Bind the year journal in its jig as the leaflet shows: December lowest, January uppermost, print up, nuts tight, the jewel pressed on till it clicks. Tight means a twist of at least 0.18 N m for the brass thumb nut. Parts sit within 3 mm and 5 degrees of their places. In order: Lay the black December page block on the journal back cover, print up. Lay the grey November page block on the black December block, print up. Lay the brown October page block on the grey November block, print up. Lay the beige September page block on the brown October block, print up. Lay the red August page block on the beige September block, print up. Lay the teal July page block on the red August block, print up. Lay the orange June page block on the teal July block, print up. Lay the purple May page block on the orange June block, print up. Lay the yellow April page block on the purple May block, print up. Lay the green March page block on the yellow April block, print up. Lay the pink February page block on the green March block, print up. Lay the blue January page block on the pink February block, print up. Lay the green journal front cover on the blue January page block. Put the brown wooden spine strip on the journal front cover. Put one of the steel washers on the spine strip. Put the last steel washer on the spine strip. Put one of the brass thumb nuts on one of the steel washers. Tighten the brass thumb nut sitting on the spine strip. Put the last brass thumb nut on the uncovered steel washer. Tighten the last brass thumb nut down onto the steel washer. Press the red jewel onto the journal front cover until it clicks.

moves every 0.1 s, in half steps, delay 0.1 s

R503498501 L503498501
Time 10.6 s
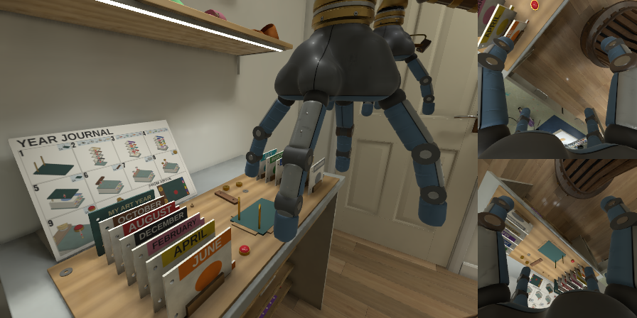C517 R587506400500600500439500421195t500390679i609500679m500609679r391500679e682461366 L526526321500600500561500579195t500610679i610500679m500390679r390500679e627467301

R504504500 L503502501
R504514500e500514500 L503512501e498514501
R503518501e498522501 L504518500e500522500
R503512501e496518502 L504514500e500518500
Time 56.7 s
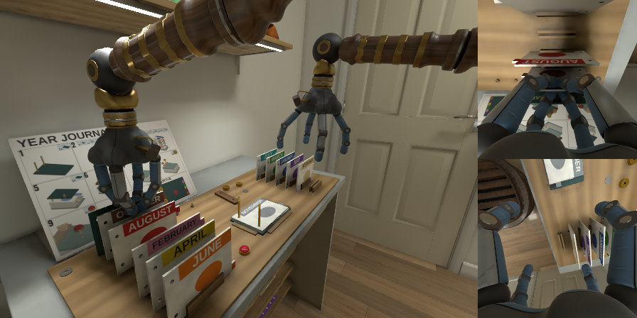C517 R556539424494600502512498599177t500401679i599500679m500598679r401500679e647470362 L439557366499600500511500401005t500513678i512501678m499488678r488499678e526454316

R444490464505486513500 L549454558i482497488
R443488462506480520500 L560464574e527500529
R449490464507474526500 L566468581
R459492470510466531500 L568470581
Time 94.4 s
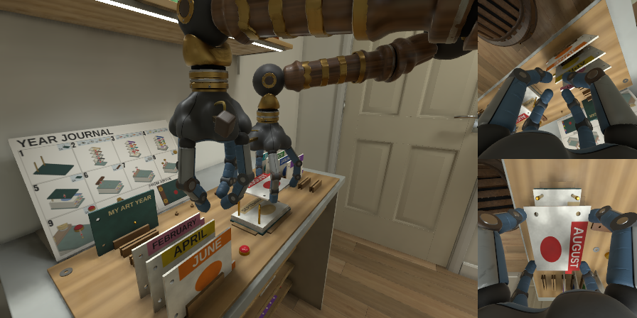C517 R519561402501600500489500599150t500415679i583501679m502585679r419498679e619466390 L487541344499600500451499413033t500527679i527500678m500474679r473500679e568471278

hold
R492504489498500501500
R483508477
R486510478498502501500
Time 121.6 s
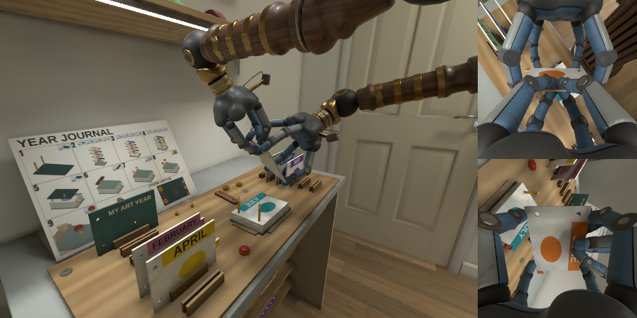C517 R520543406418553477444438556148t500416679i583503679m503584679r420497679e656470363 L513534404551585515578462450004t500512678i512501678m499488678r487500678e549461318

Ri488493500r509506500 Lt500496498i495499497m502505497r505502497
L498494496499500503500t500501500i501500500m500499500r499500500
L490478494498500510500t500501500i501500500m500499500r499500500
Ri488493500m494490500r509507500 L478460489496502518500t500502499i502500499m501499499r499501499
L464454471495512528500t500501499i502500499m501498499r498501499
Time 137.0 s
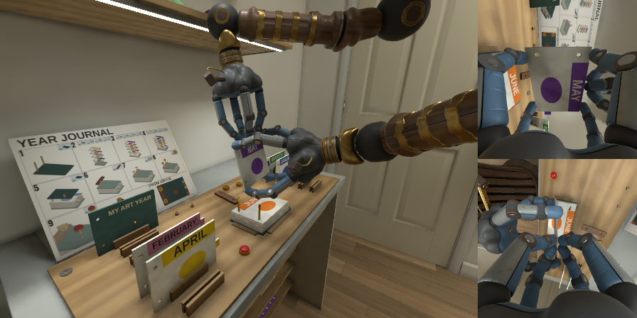C517 R504523400518598489476515596009t500485678i515500678m501514679r486499678e594454401 L510543395419531549445432451147t500586679i581499679m502420679r414502680e574470270

R535456554509510513500t500490500i511500500m499513500r488501501 L505500504490502485500i490508500r509493500
R557480572508512511500 L508500507482502475500
R562490573506512508500t500496501i505500501 L509502509478504467500
R562494569506512506500 L511504512476504463500
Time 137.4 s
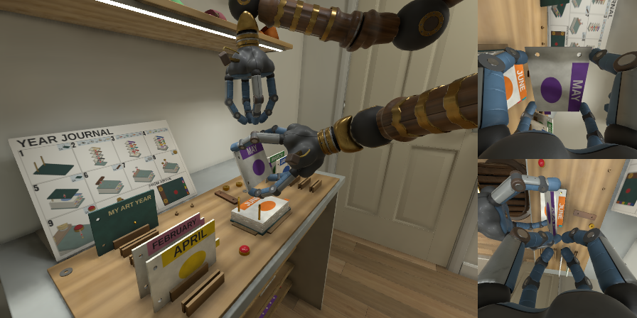C517 R511514412507600495482506598031t500475678i525500678m500526678r475500678e606460401 L512544396424546546435436458147t500586679i581499679m502420679r414501679e575470269

R564500568506514506500t500499500 L509506513473504462500m493510500
R565506567507514505500 L508508514471504459500
R572518559506514503500 L509512513469504455500
R583534549504516503500 L510516515468504453500r509492501
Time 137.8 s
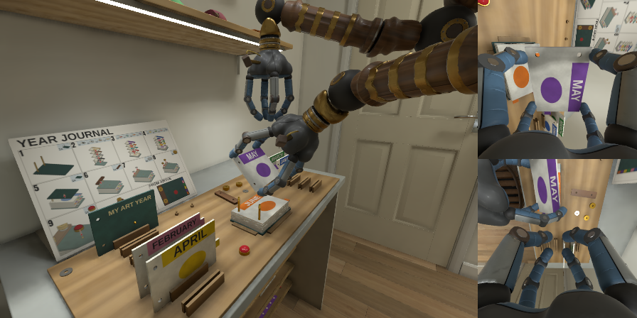C517 R524515427501600498492502600034t500474679i526500679m500527679r474500679e619465397 L514547399444574536417451472147t500586679i581499679m502420679r414501679e574470272

R588550537503518501500 L510522515466504453500
R588558528503518501500 L510528515465504451500
R586560524502516499500 L509534513467504452500
R585562523502516499500 L508540511468504453500
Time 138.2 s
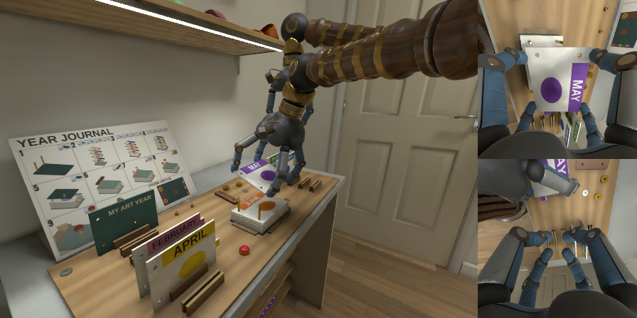C517 R542526436499600499505501600034t500473679i526500679m500527679r474500679e632469387 L517554402475595517404477484147t500586679i581499679m502419679r414501680e569470289

R581560520502516499500 L505534509474504464500m492510500r510492500
R577556520502516499500 L503520505482502475500
R563542516502512499500 L504510498490500485500
R545528508502508499500 L501504497
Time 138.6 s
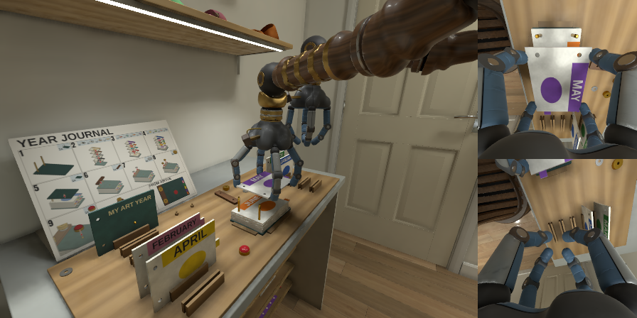C517 R559539441500600499517501599034t500473679i526500679m500527679r474500679e641471377 L519561403498600501401498488147t500586679i581499679m502419679r414501680e561467308

R524514503502506499500
hold
hold
R499498498
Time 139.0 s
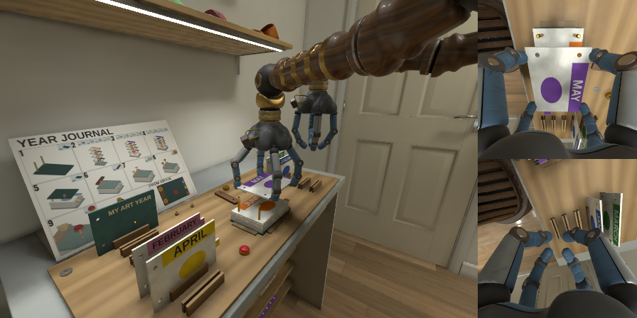C517 R564542442500600500520501598034t500473679i526500679m500527679r474500679e643471374 L519561403500600500401500488147t500586679i581499679m502419679r414501680e560466310

hold
hold
L503498496
L502498495
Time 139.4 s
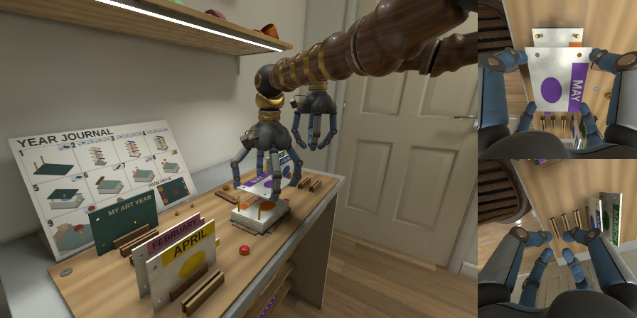C517 R564542442500600500520500598034t500473679i526500679m500527679r474500679e643471374 L519561403500600500401500488147t500586679i581499679m502419679r414501680e560466310

R500498496
hold
hold
hold
L491502487499500498500
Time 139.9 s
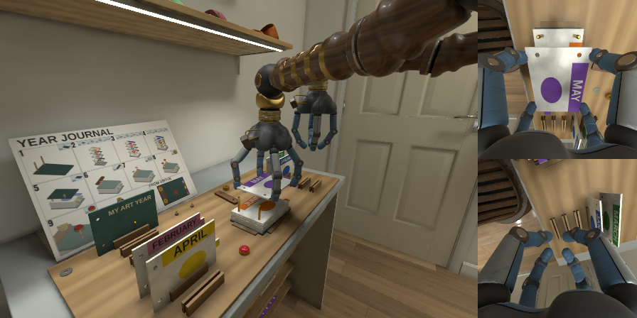C517 R564542442500600500520500598034t500473679i526500679m500527679r474500679e643471374 L519561403499600500401499488147t500586679i581499679m502419679r414501680e560466310

L482506475
L481510474
L486510478
L493510488
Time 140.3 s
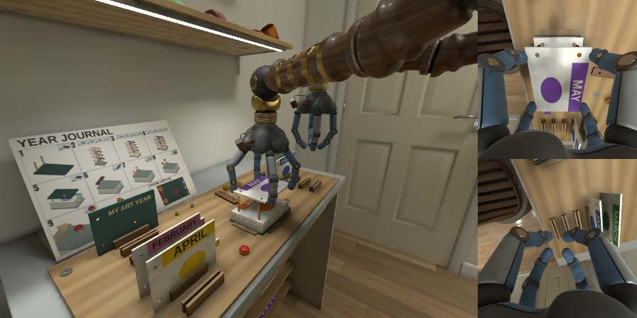C517 R564542442500600500520500598034t500473679i526500679m500527679r474500679e643471374 L516562400500600499401500488147t500586679i581499679m502419679r414501680e560466308

L497508495500500500500
L500510500
L502514499
L501526497
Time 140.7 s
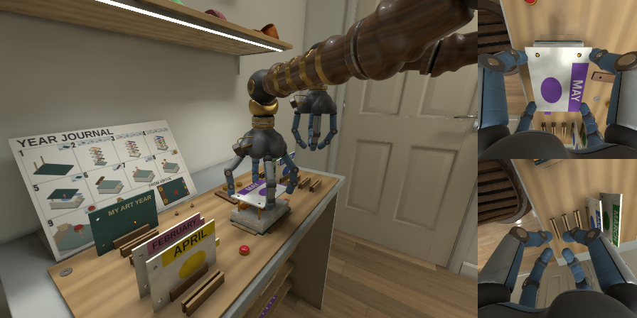C517 R564542442500600500520500598034t500473679i526500679m500527679r474500679e643471374 L515565398501600499401501488147t500586679i581499679m502419679r414501680e559466308

L501536497500500500500
L501536497
L501528497
L501516497
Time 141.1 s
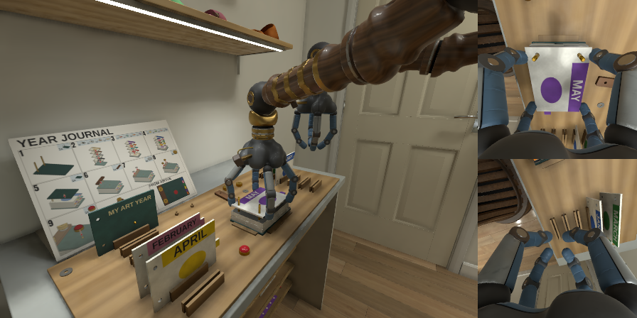C517 R564542442500600500520500598034t500473679i526500679m500527679r474500679e643471374 L515572398501600499401501488147t500586679i581499679m502419679r414501679e558465311

hold
hold
Lt500494501i493504500m496508500r507496501
L501494497t500498500i498502500m498503500r502498500
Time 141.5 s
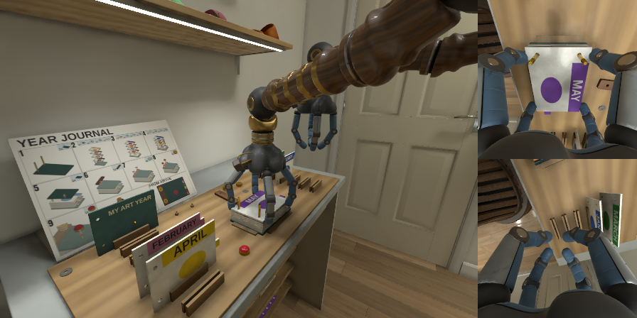C517 R564542442500600500520500598034t500473679i526500679m500527679r474500679e643471374 L515575398501600499401501488147t500586679i581499679m501419679r414501679e558465312

L501490497t500501500i501500500m500499500r499500500
L502482499t500501500i501501500m500499500
L502466499t500502500i502501500m499498500r498499500
L501454497t500502500i502501500m499498500r497499500
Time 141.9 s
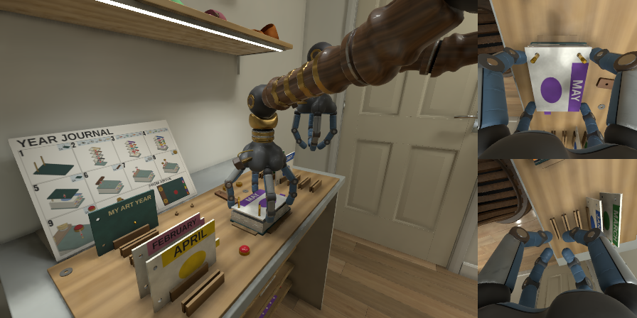C517 R564542442500600500520500598034t500473679i526500679m500527679r474500679e643471374 L515573398501600499401501488150t500588679i583498679m502418679r413502679e558466311

L501468497t500506500i507501500m499492500r493499500
Lt500506500i509501500m499490500r492499500
Lt500503500m499492500r495499500
Lr499499500
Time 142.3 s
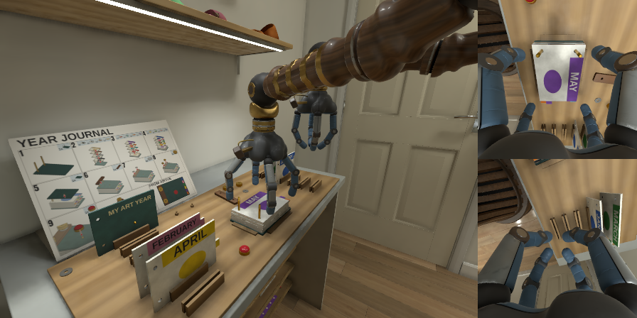C517 R564542442500600500520500598034t500473679i526500679m500527679r474500679e643471374 L515566398501600499401500488163t500594679i589499679m501411679r406501680e559466308

Lt500499500r502500500
L501498497t500499500
Rt500494500i506500500m500506500r494500500 L501490497t500491500i496501500m499504500r503500500
Rt500488500i512500500m500511500r488500500 L501474497t500488500i490501500m499510500r508500500
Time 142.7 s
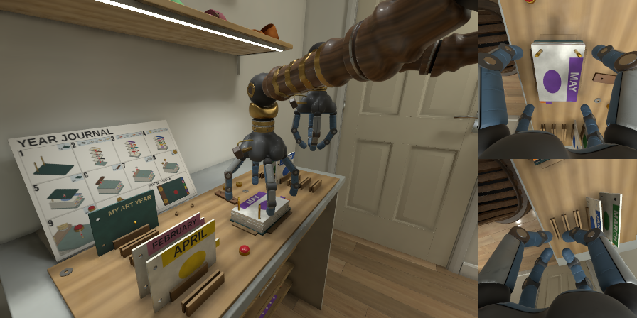C517 R564542442500600500520500598034t500473679i526500679m500527679r474500679e643471374 L515567398501600499401501488166t500593679i593499679m501407679r406500680e559466309

Rt500484500i516500500m500516500r484500500 L498456492500496500500i490500500m500511500r510500500
Rt500483500i518500500m500518500r482500500 L492444484500488500500t500494500i490500500m500511500r510500500
Rt500483500i518500500m500518500r482500500 L481446469500474500500i489500500m500511500r510500500
Rt500483500i519500500m500518500r482500500 L471460454500460500500t500496500i489500500m500511500r510500500
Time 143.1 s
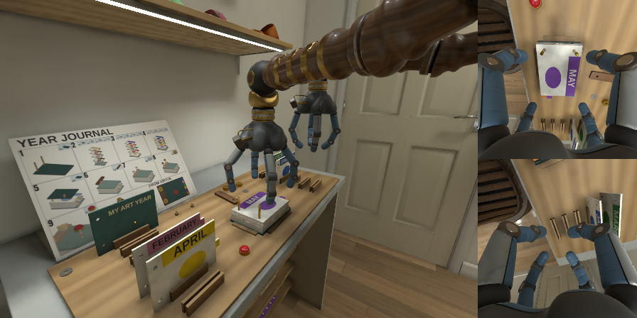C517 R564542442500600500520500598067t500456679i542500679m500542678r458500679e643471374 L514558397500600499401500484143t500581679i582500679m500419679r416500680e560467305

Rt500483500i519500500m500518500r482500500 L466474445500454500500t500495500i489500500m500511500r510500500
Rt500483500i518500500m500518500r482500500 L463486440497452499500t500493500i489500500m500512500r511500500
Rt500483500i518500500m500518500r481500500 L463490443498452501500t500492500i488500500m500512500r511500500
Rt500483500i518500500m500518500r481500500 L464492442500450500500t500491500i488500500m500512500r512500500
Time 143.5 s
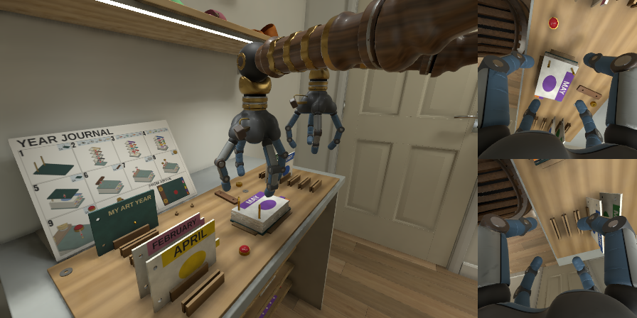C517 R564542442500600500520500598111t500434679i565500679m500565679r436500679e643471374 L507552386501600500412500453123t500575679i568500679m500432679r428500679e562469298

Rt500483500i518500500m500518500r482500500 L464492442500450500500t500489500i488500500m500513500r512500500
R502498499t500483500i518500500m500518500r482500500 L464492442498452501500t500488500i487500500m500513500r513500500
Rt500485500i517500500m500517500r484500500 L465492444498452501500t500488499i487500499m500513499r513500499
Rr489500500 L466494441500452500500t500488499i487500499m500513499r514500499
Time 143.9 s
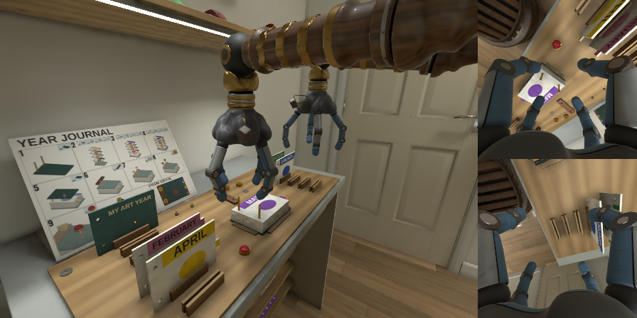C517 R564542442500600500520500598157t500411679i588500679m500588679r412500679e643471374 L499550374500600500435500424094t500562679i553500679m500448679r443500680e563470292

L466494441500452500500t500488500i487500500m500513500r513500500
L465496439498452501500t500489500i488500500m500512500r512500500
Rt500499500 L467502434498452501500t500489500i489500500m500506500r512500500
L467508429501452502500t500489501i494500500m500506500r506500500
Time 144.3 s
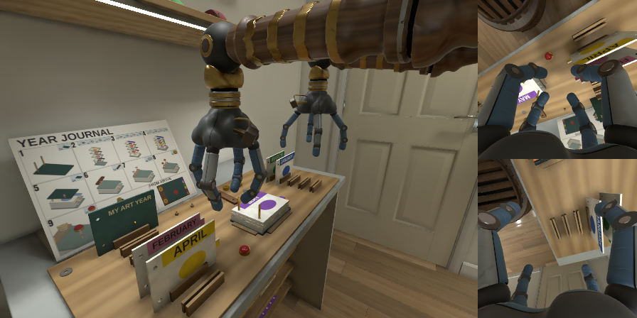C517 R564542442500600500520500598177t500402679i599500679m500598679r401500679e643471374 L491549361500600500468500405063t500546679i538500679m500463679r459500679e565470287

L468510431501456502500t500489501i496500500r506500500
L474514434498462501500t500498499i494500498m500506498r506500498
L481514447498470501500t500492495i485500493m500516493r518500493
L487510464500480500500t500497499i497500499m500503499r503500499
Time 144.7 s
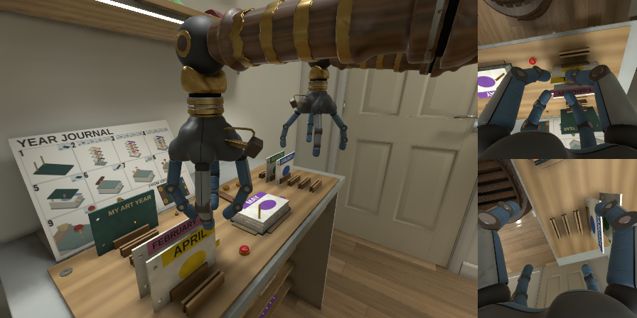C517 R564542442500600500520500598178t500401679i599500679m500598679r401500679e643471374 L484551346500600500501500400045t500534679i530500679m500469679r468500679e567471282

L492504477500488500500t500490498i492500497m500508497r508500497
Lt500487495i486500493m500514493r513500493
Lt500503502i508500503m500492503r494500503
Lt500507504
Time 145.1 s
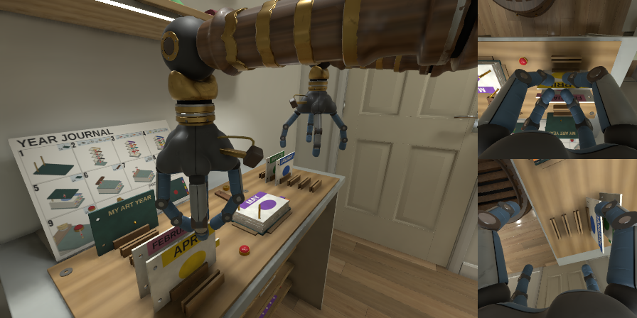C517 R564542442500600500520500598178t500401679i599500679m500598679r401500679e643471374 L482553340500600500512500401022t500523675i518500673m500482673r481500674e567471281

Lm500486506r487500506
Lt500502501
L502500499
hold
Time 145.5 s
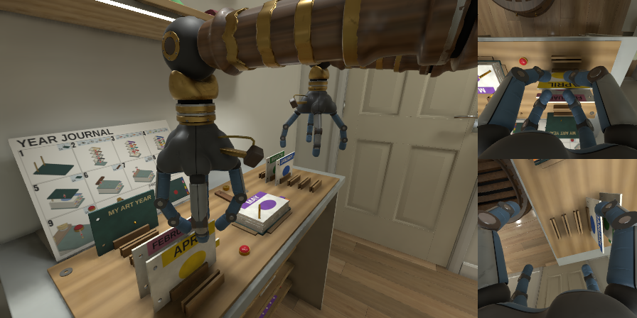C517 R564542442500600500520500598178t500401679i599500679m500598679r401500679e643471374 L482553341500600500511500401040t500530679i530500679m500470678r470500679e567471281

hold
R503500501
hold
hold
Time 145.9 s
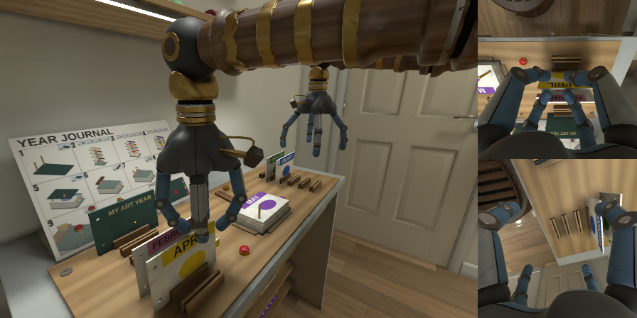C517 R564542442500600500520500598178t500401679i599500679m500598679r401500679e643471374 L482553341500600500511500401041t500530679i531500679m500470679r470500679e567471281

L484502495t500498500i498500500m500502500r503500500
L466506491501498502500t500495500i495500500m500504500r505500500
L461514491m500505500r505500500
L468522492t500495500i495500500m500505500r505500500
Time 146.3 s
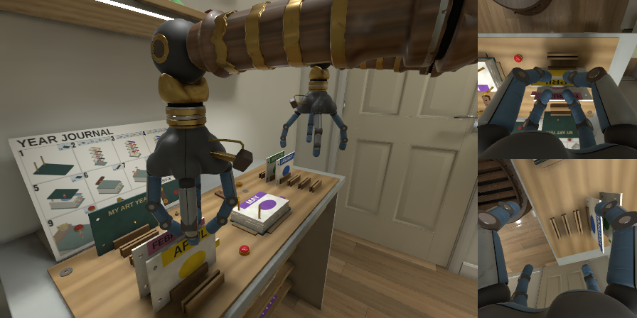C517 R564542442500600500520500598178t500401679i599500679m500598679r401500679e643471374 L477554340500600500512500401035t500527679i528500679m500472679r473500679e565470283

L483528493t500495500i495500500m500505500r505500500
L496530497t500495500i495500500m500505500r505500500
L502518499t500495500i495500500m500505500r506500500
R500498496 L503504501t500495500i495500500m500505500r506500500
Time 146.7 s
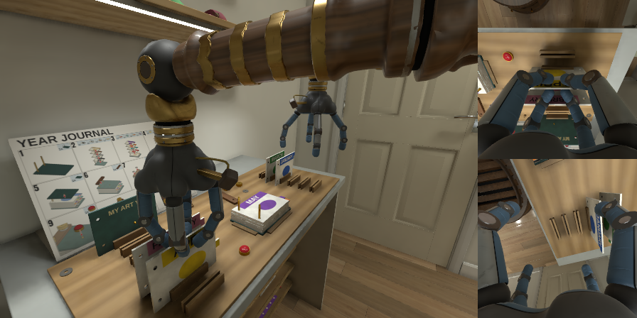C517 R564542442500600500520500598178t500401679i599500679m500598679r401500679e643471374 L474561339500600500512500401023t500521679i522500679m500478679r478500679e562470286

R489496483501496502500 Lt500495500i495500500m500505500r506500500
R475494470503494505500 L502500499t500495500i494500500m500505500r506500500
R466494457504492507500 Lt500495500i494500500m500506500r506500500
R460492451502492508500 L501500497t500499500i494500500m500506500r502500499
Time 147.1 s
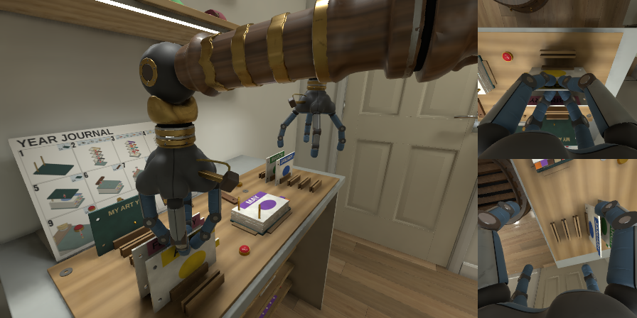C517 R561541439498600501518500598178t500401679i599500679m500598679r401500679e643471373 L474561339500600500512500401013t500516679i517500679m500483679r484500680e562470286

R458492447502492508500 Lm500501499
R458492447503490510500 L504498498t500494497i492500495m500508495r510501495
R458492447504486512500 L502480499t500488494i485499490m501515490r518501490
R457490450505484513500 L505458504t500485491i480499486m501521487r523501486
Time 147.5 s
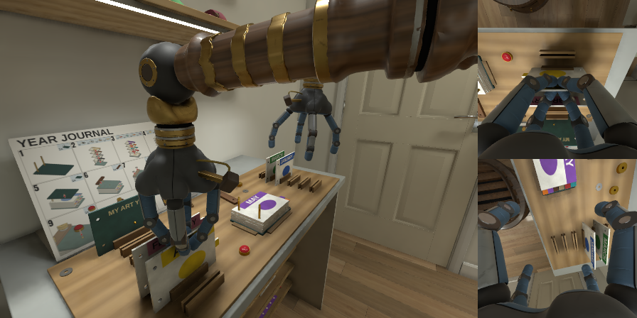C517 R550540427491600503510498600178t500401679i599500679m500598679r401500679e645471370 L474561339500600500512500401007t500513679i513501679m499486679r486499679e562470286

R460492451507476521500 L518446520i481499488
R467494456510468531500e531494447 L534444538t500487492m501519488r521502487
R478496464510462536500 L549450558498496496500
R484496474513462536500 L555460573498488492500r521503487
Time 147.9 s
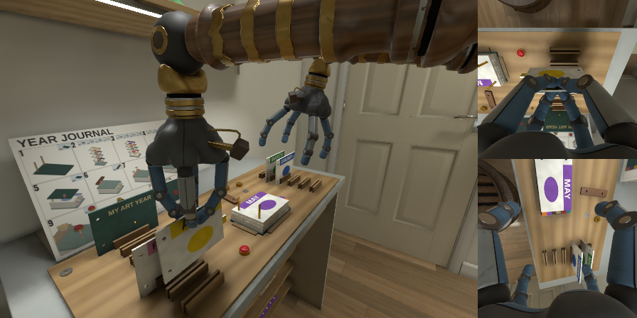C517 R540538417474596505490492599178t500401679i599500679m500598679r401500679e649470363 L479549345499600500513500401005t500512678i511501678m499487678r488499679e564470285

R491498482513462536500 L553468583497476486500
R494500489513460536500 L549474587497466477500
R496500493513460536500 L546478591497460472500
R498502496513462536500 L545480589496456471500
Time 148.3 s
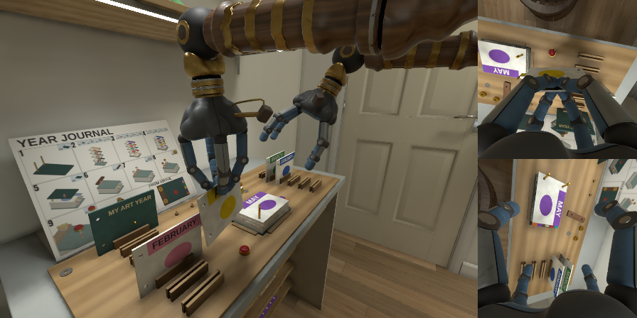C517 R537537413451587502468480592178t500401679i599500679m500598679r401500679e658468353 L489544360509600499528496404004t500512678i511501678m499487678r488499679e561469292

R500502496513462536500 L547478588496454471500e468482572
R499500494513462536500 L547478588496454471500i482498489m502518489r521504488
R496502493511462537500 L550478589496454471500
R490504494510462536500 L547478584496454471500
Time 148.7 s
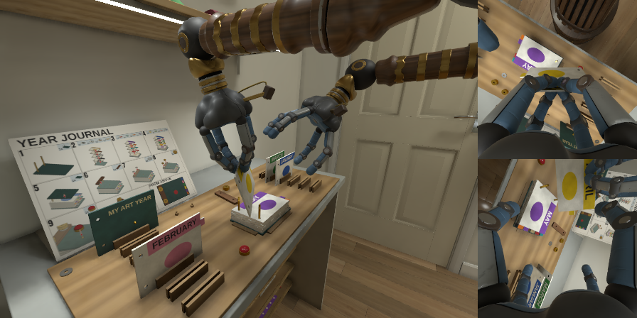C517 R535537411429570491449458575178t500401679i599500679m500598679r401500679e664467352 L501539382532595502560482422005t500512678i512501678m499487678r488499679e554466306

R477504492511464533500 L543480581497456472500
R467504488510470527500 L540482574498460474500
R464506488506482515500 L530486556499470480500i482497489r521505487
R467504488501494506500 L520490537500480487500
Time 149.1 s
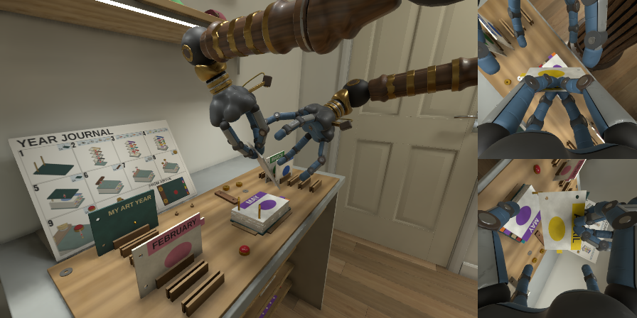C517 R529538409419554477444441558178t500401679i599500679m500598679r401500679e661468358 L511535400548587511576466444005t500512678i512501678m499487678r488499679e551462317

R481502490 L511494517501488493500
hold
hold
hold
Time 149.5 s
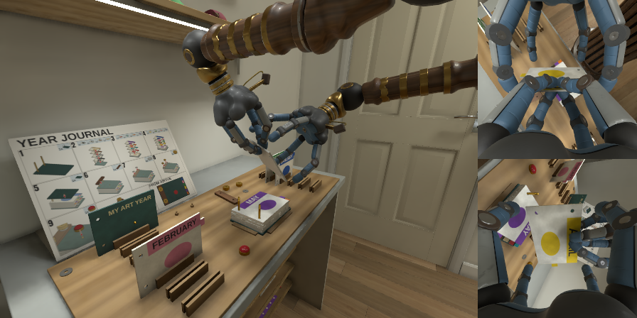C517 R525539407419553476444440557178t500401679i599500679m500598679r401500679e659469361 L513534404551585515578462450005t500512678i512501678m499487678r488499679e550461319

hold
hold
Lt499487492m503518489r521506486
L499498498
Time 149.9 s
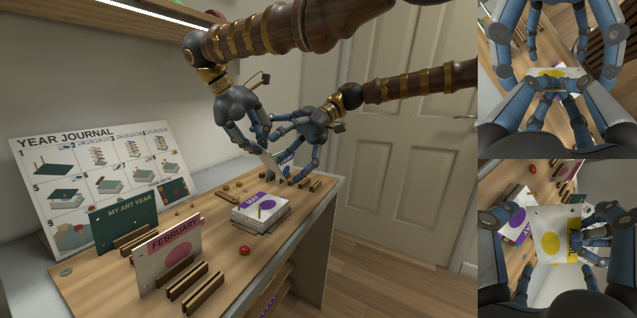C517 R525539407419553476444440557178t500401679i599500679m500598679r401500679e659469361 L513534404551585515578462450005t500512678i512501678m499487678r488499679e550461319

R501498497
hold
hold
hold
R489508497503498501500t500506500i496500500m500496500r504500500
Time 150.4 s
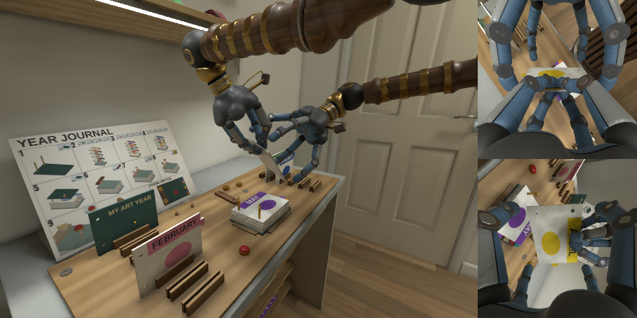C517 R525539407419553476444440557178t500401679i599500679m500598679r401500679e659469361 L513534404551585515578462450005t500512678i512501678m499487678r488499679e550461320

R478516496506498499500 Lt499487492i482496488r521507486
R475518495506498499500m500496500r504500500
R478514493504498500500t500502500i497500500m500496500r504500500
Ri496500500m500495500r504500500
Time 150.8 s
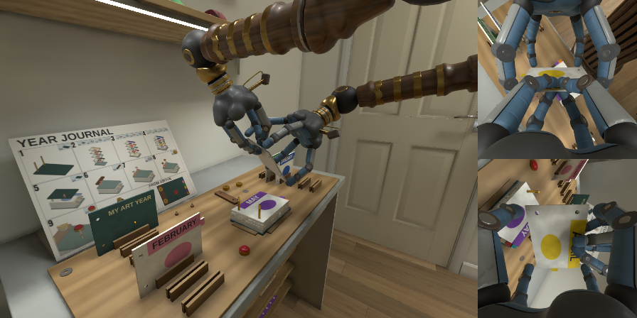C517 R521542407419554476443439554168t500407679i595500679m500594679r406500679e656470363 L513534404551585515578462450005t500512678i512501678m499487678r488499679e550461320

R498500496502500499500t500502500m500495500r504500500
Rt500502500i496500500m500495500r504500500
Rt500503500i496500500m500495500r504500500
Rt500503500i496500500m500495500r504500500 Lt499487492m504518489r521508487
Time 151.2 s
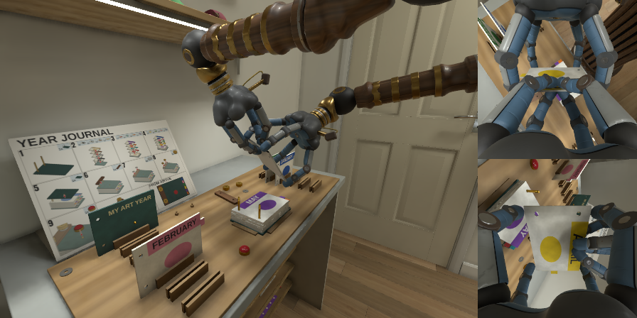C517 R520543406420555476442438554159t500409679i590500679m500588679r410500679e656470364 L513534404551585515578462450005t500512678i512501678m499487678r488499679e550461319

R502500499t500503500i496500500m500495500r504500500 Lt499487492i482495489
Rt500503500i496500500m500499500r505500500 Lt499487492
Rt500503500i496500500m500501500r499500500 Lt499487492
Rt500503500i501499500r499500500 Lt499487492
Rt500504500 Lt499487492r521509486
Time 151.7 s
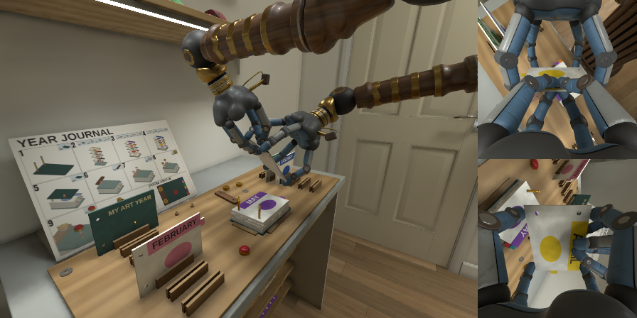C517 R520543407420555476442438554153t500414679i587501679m501587679r413500679e656470364 L513534404551585515578462450005t500512678i512501678m499487678r488499679e550461320

Rt500501500i496499500m499495500r505500500 Lt499487492
Rt500504501i489500501m499489501r510500501 Lt499487492
Rt500507501i484500501m500484501r514500501 Lt498487492
Rm500486501 Lt498487492m504517490
Rt500507500i488498500m499488500r511502500 Lt498487492
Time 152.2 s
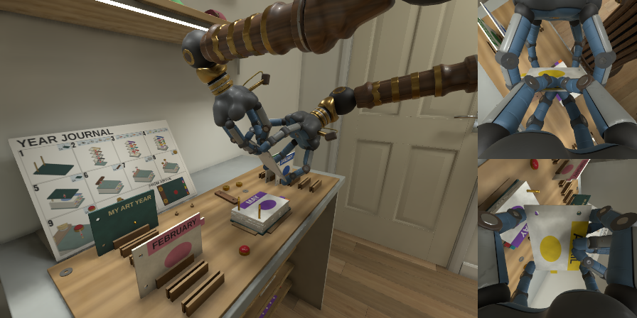C517 R520543407420555476442438554147t500416679i583503680m502583679r418498679e656470364 L513534404551585515578462450005t500512678i512501678m499488678r488499679e550461319

Rt500507500i490495500m496490500r509505500 Lt498487492
Lt498487492
Ri490494500 Lt498487492
Lt498487492
R503498496 Lt498487492
Ri490493500m495490500r509506500 Lt498487492r521510487
Lt498487492
Lt498486492i482494489
Lt498486492r521510486
Ri490492500m494490500r509506500 Lt499493496i491497495m502509495r511504494
Lt500500499i499500500m500501500r501500500
L494486497498500505500t500501500i501500500m500499500r499500500
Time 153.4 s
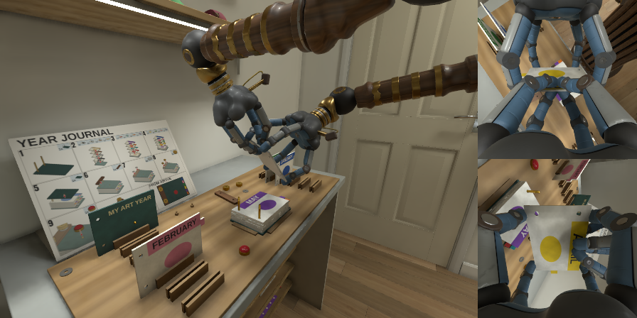C517 R520543406420555476442438554147t500416679i583502679m502583679r418498679e656470364 L513534404551585515578462450006t500513678i512501678m499487678r487499679e550461319

L485466492497500515500t500501500i502499500m500498500r499500500
Ri489491500m493489500r509507500 L471456479495508525500t500501499i502499499m501498499r499501499
L458458459496522531500t500502499i502499499m501498499r498501499
R501500497500504496500 L448466441499536532500t500508500i508499500m500492500r491500500
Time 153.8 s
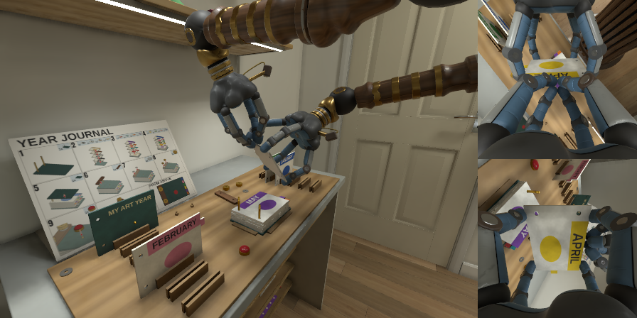C517 R520543406420555476442438554147t500416679i583501679m502582679r418498679e656470364 L507527401539591511580472447010t500515678i514501678m499485678r486500679e552462317

R500504496498510488500 L443478428501546531500t500511501i512499501m500489501r488500500
R498510492495520478500m492490500 L446492420502552529500
R497516490493528470500 L452502415500554525500
R495518491493532465500 L464514411501556522500
